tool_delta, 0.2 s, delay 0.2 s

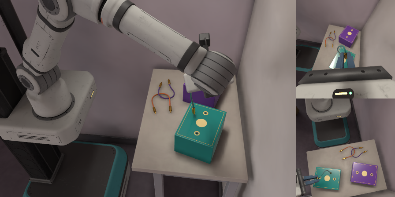R 129 493 548, 10 72 69, 98 -19 6, 9. Camera 1498, -4 71 71, 100 6 0

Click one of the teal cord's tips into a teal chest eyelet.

R434487563503526512491
